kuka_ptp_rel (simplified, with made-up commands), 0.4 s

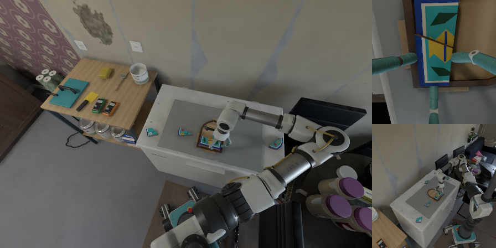R joints 17 106 -17 128 -80 77 -71, 336 -359 43, 0 1 -100, 25 -97 -1, 58, tips 0 -35 199, 31 18 199, -31 17 199. Torso joints 271. Base. Camera 124 -41 932, 42 -22 -88, -47 -88 0

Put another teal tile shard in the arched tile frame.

PTP_REL {A1 -1.73, A2 -0.88, A3 1.58, A4 0.06, A5 -0.95, A6 0.68, A7 0.83}
GRIP(43.2)
SET_index({index_x 0.6, index_y -1.4, index_z -0.9})
SET_middle({middle_x 0.3, middle_y 1.0, middle_z 0.0})
